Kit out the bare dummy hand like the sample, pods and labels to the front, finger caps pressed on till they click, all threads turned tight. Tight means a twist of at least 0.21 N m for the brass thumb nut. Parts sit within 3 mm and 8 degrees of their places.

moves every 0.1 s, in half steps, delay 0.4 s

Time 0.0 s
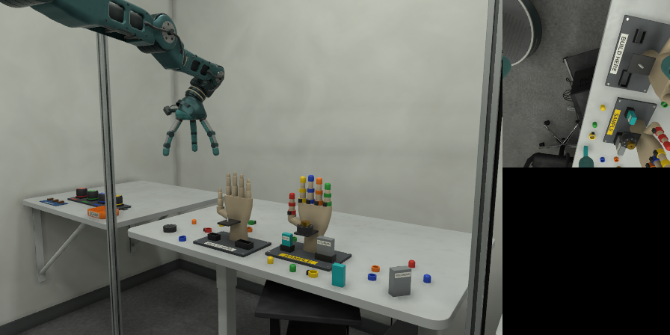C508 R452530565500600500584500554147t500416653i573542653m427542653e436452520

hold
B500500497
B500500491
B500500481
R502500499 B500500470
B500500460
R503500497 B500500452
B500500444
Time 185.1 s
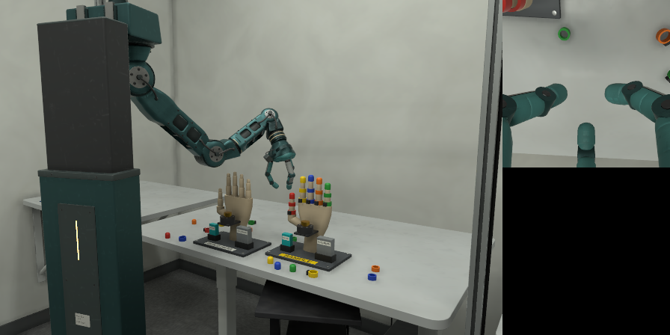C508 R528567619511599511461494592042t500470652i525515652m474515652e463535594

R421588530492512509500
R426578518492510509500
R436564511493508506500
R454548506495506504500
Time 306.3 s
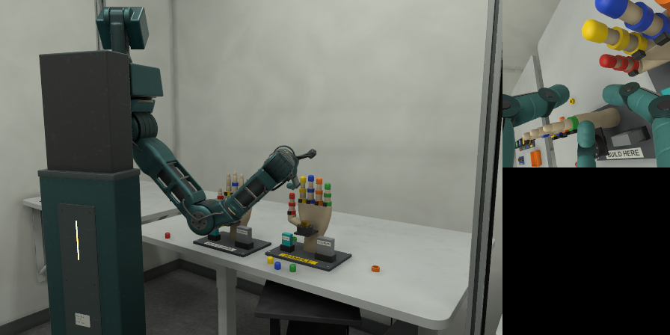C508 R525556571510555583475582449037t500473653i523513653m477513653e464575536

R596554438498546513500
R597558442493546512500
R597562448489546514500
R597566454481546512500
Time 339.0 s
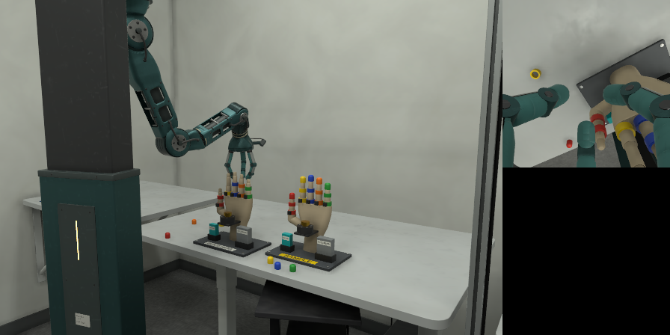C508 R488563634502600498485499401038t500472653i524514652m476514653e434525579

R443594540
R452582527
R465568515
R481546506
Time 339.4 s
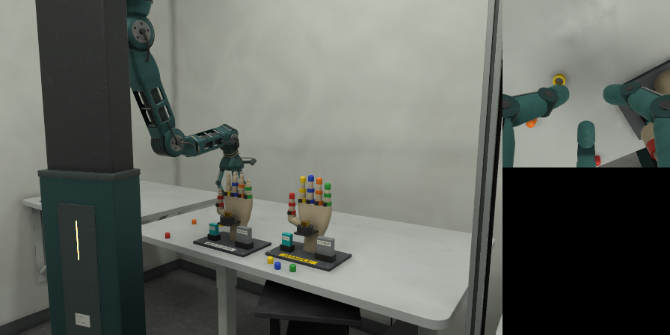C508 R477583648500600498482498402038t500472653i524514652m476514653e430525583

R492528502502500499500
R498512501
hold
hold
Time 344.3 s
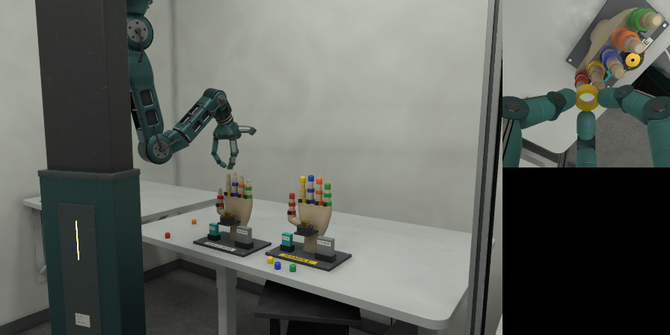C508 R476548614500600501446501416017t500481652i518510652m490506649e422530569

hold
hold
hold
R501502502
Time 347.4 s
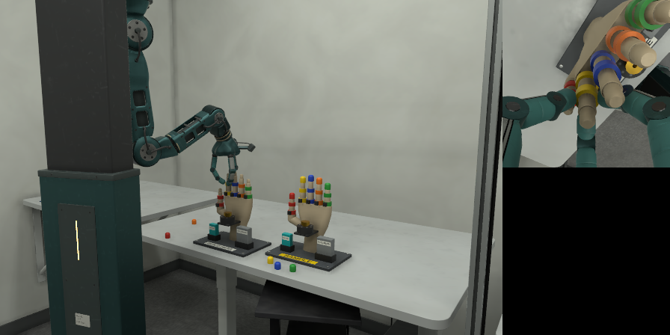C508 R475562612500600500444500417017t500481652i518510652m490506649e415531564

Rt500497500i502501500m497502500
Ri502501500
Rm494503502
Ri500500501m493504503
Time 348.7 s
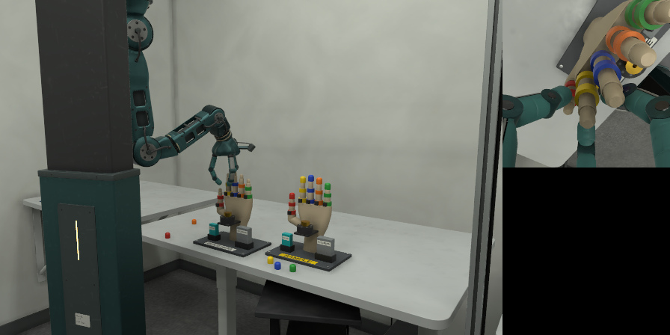C508 R475562612500600500444500417032t500475652i521512653m479512652e415531564

R498448501500498500500t500504499i494496498m506497498
R490472503498494501500t500500501i499499500m501500500
R478500504497486503500t500503499i496498499m504498499
R462530507495476504500t500500501i502501501m498501501
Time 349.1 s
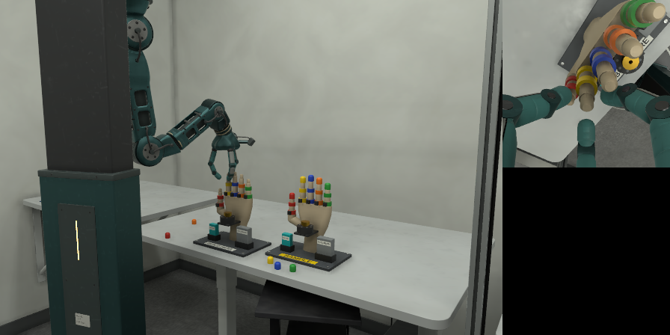C508 R475556612500600500444500417033t500475652i521512653m479512652e417530565

R447556510493466506500
R430574511493458506500m498501501
R419584508495450504500
R411590508499444502500
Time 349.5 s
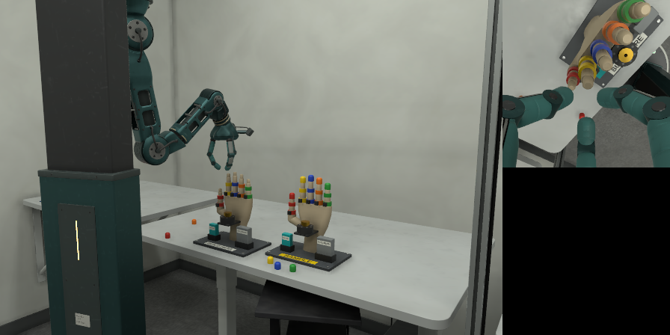C508 R473549612500600499448499415027t500477652i518510652m481511652e420530567

R405592510502438501500
R403592512504438501500
R403590512506438500500
R405586512508438500500
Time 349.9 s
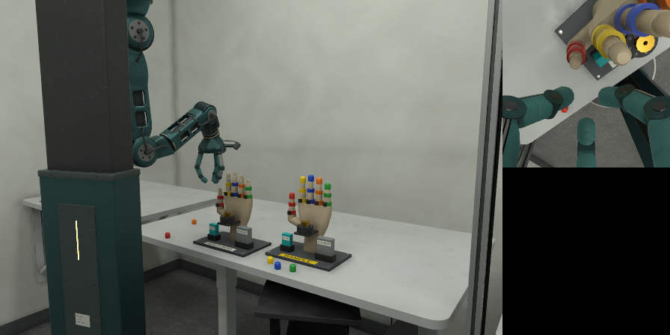C508 R460563614498600494475493404028t500477653i519511652m480511652e411531561

R407584509509436502500
R418576506507442502500
R435566505505454503500
R457552504505470503500
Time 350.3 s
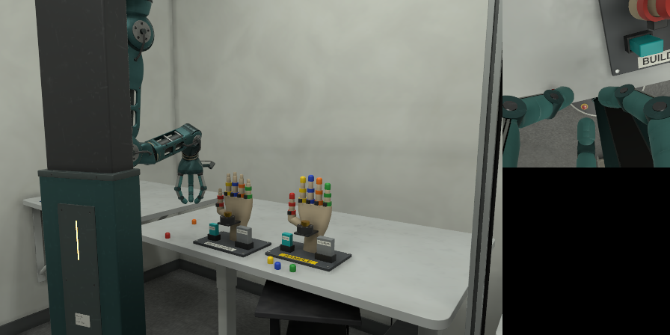C508 R440582616500600494518494402028t500477653i519511652m480511652e402530551

R478538504502484501500
R492524502
R498512501
R500504500501500502500
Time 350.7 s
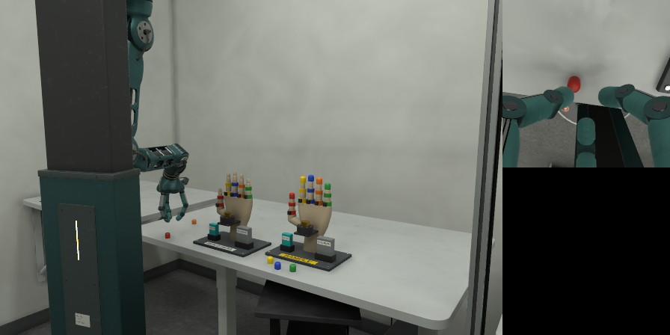C508 R423598617501600499555498417028t500477653i519511652m480511652e402529545

hold
hold
R502508499
R500520500
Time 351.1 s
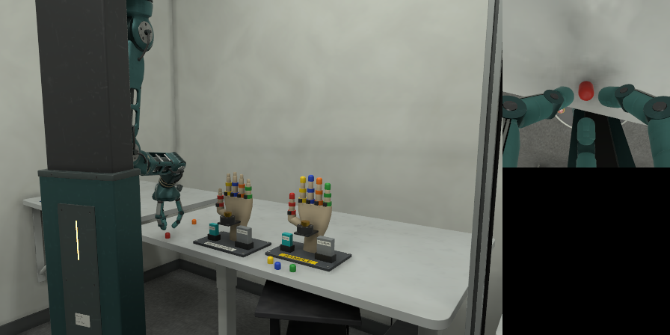C508 R420604618501600500561499421028t500477653i519511652m480511652e403529546

R500530500
R500534500
R500528500
R500518500
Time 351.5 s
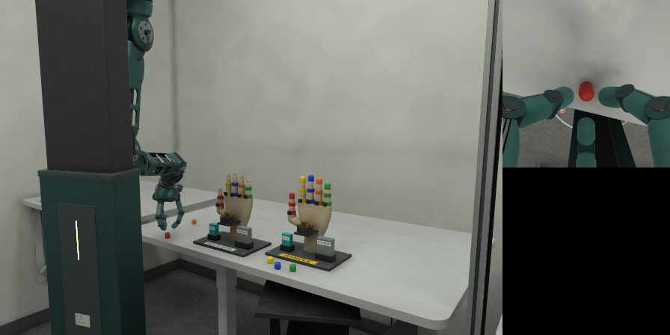C508 R420604618500600500561500421028t500477653i519511652m480511652e403529546

hold
R500502500
hold
Rt500506500i496498500m504498500
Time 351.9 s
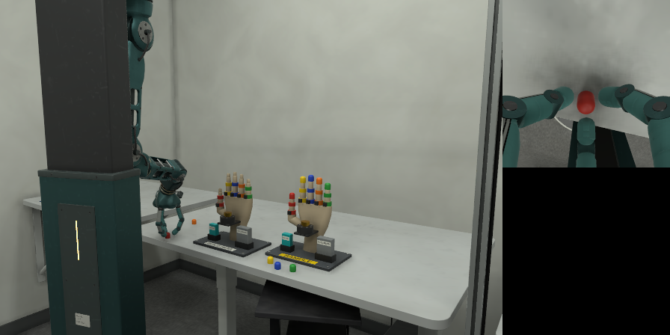C508 R420610617500600500561500421029t500477653i519511652m480511652e404530548

hold
Rt500506500i495497500m504497500
Rt500506500i495497500m505497500
Rt500506500i495497500
Rt500502499i499499499m501499499
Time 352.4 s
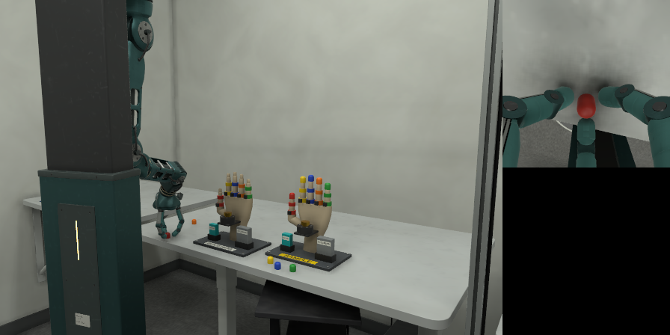C508 R420611618500600500561500421027t500479653i519511653m481511653e404530548

Rt500505497i494497497m506496497
Rt500509494i489494493m511493493
Rt500512494i486492492m515492492
hold
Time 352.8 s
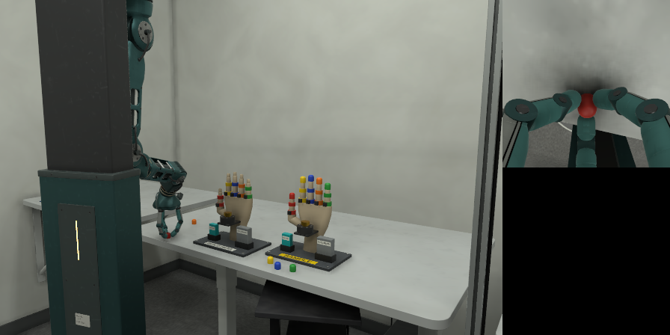C508 R420611618500600500561500421015t500486654i514508653m485509653e404530548

Rt500510495
hold
hold
R500490500
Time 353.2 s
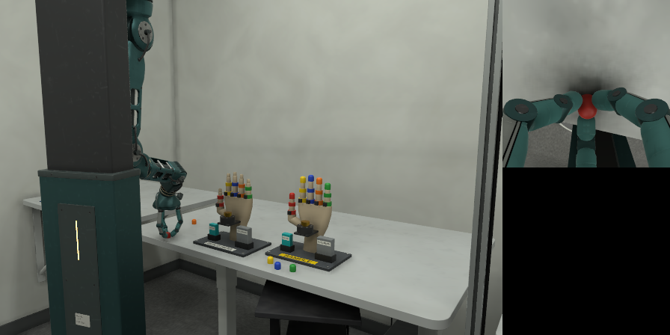C508 R420611617500600500561500421013t500487652i513508652m486508652e404530548

R502476501500502500500
R518456503501504502500
R538440507501506504500
R562426513503508503500
R580418518503508503500
R589414519501508504500
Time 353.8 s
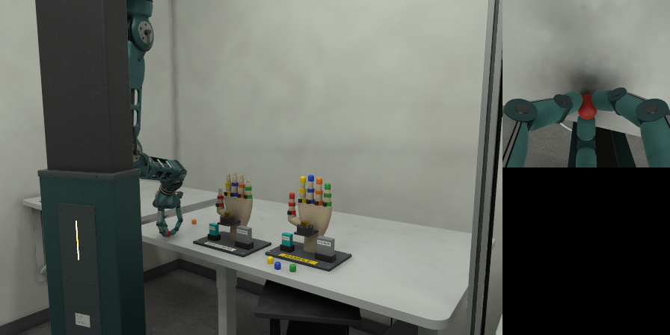C508 R421609618500600500561500421013t500487652i513508652m486508652e404530548

R591410519499508502500
R589408511498508501500
R585406506498508501500
R582410496498508499500
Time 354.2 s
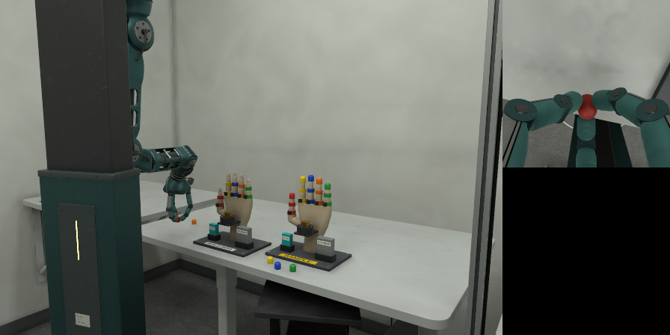C508 R432595620498600502557503418013t500487652i513508652m486508652e404530552

R579416491497508497500
R569430486497508497500
R558444485497508497500
R546464486497508497500
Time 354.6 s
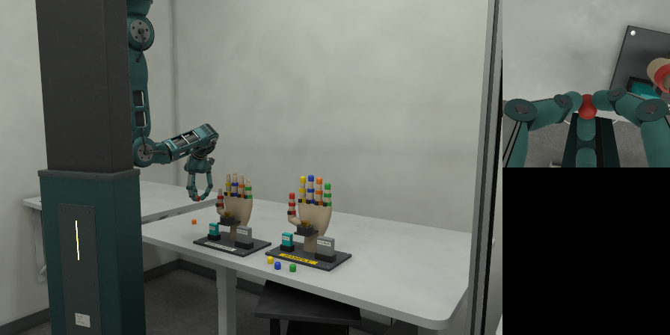C508 R450576623496600502552504415013t500487652i513508652m486508652e413531563

R534482490497506497500
R519506492
R507522496
R501530498499500498500
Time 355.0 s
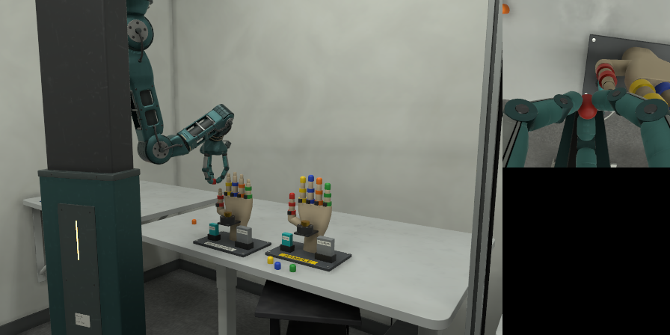C508 R465561620498600501547502412013t500487652i513508652m486508652e423529570

R500526500
R498516501
hold
R500502500
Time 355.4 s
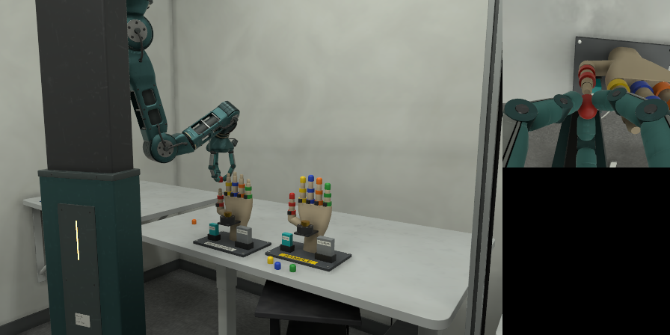C508 R469561618499600500545500411013t500487652i513508652m486508652e426529570

hold
Rt500513494i483491490m517491490
Rt500521488i473485481m527485481
R498502499t500526484i467482474m533482474
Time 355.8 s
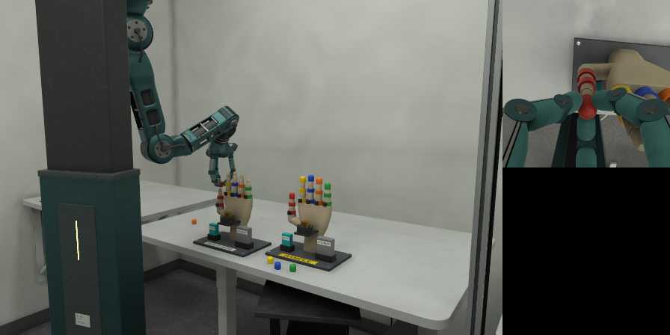C508 R469565618500600500545500410013t500487652i513508652m486508652e425529570

R498510499t500526483i467482473m533482474
R499518498i468482474m533482474
R500520500i468482474m533482474
R500520500m533482474
R500520500
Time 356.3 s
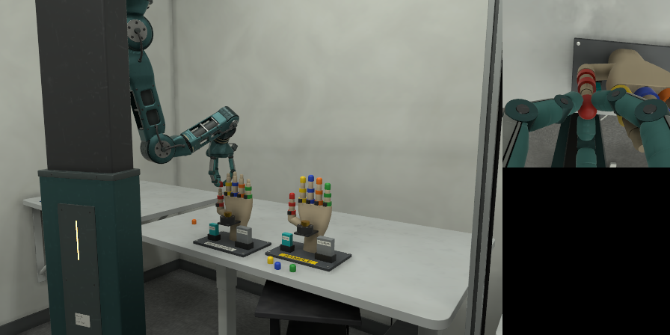C508 R469565618500600500545500410011t500487652i513507652m487508652e424529569

R500520500
R500518500
R500522500
R500524500i468482474m532483474
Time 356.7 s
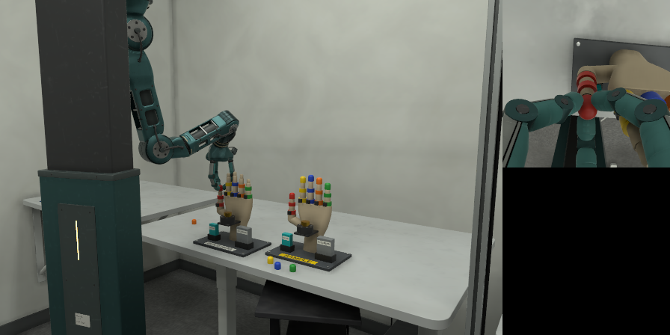C508 R469569618500600500545500410011t500488652i513507652m487508652e423529569

R500528500
hold
hold
hold
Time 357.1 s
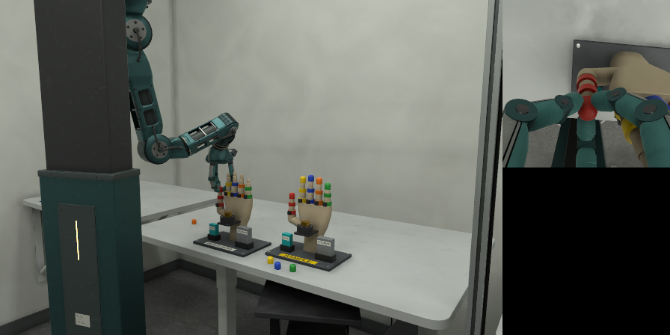C508 R469570618501600500545500410011t500488651i512507651m487508651e423529569

R500518500
R500510500t500520489i475486483m525486484
R500504500t500507497i491495496m509495496
R500500500t500499500i499500500m500500501
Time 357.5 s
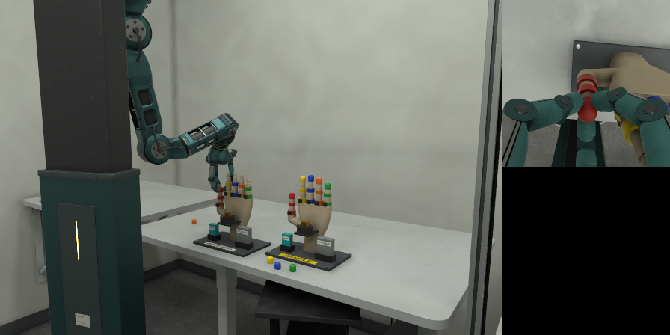C508 R469570618501600501545500410011t500488651i512507651m487508650e423529569

Ri501500500m499500500
Rt500499499i501500499m499500499
R500502500
hold
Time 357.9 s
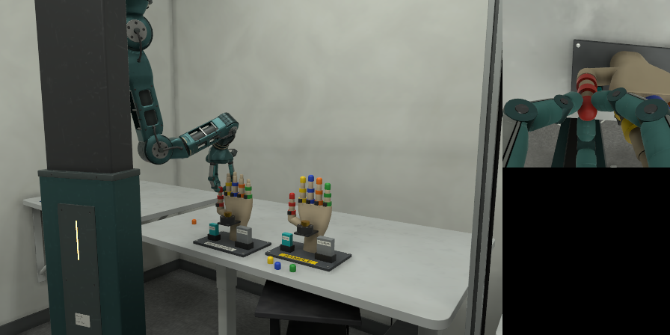C508 R469570618501600500545500410013t500487652i513507651m486508651e423530569

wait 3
R500486500
R500470500
R500450500
R502440499t500495501i503502501m497502501
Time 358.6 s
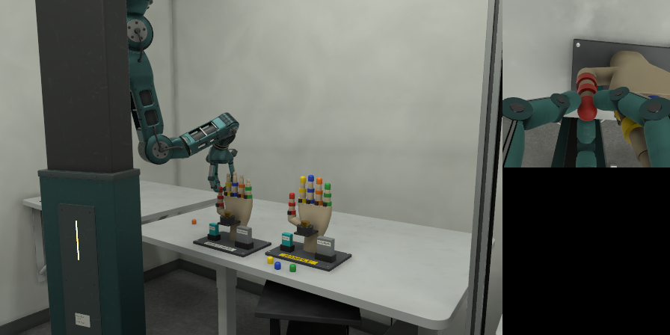C508 R469570618500600500545500410017t500485651i515508651m484509651e423529569

R508442498500506500500t500493501i504502501
R518452497502514499500i504503501
R533456492502526501500t500497500i503502501m498501501
R550454487502538501500t500498500
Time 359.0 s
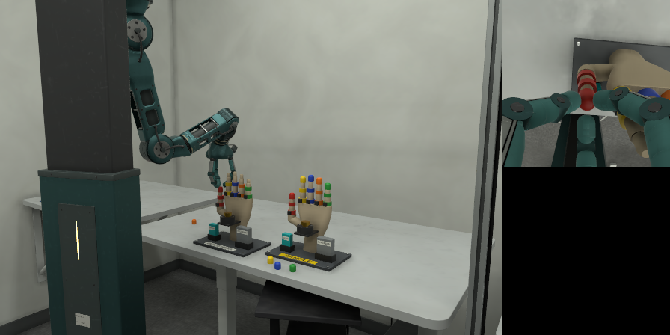C508 R469564618500600500545500410016t500485651i514508651m484509651e424529569

R568452475504552501500
R578454466504564501500
R580464453504568501500
R576478440501570502500
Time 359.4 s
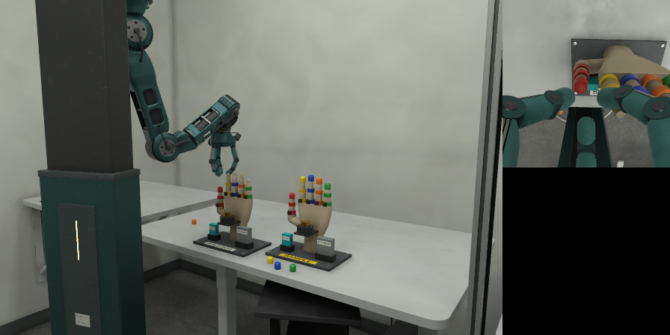C508 R473554617500600501536501407026t500478652i518511652m481511652e429528571

R569504423495570506500
R561528411490568509500
R550550402487566512500
R542562397484564515500
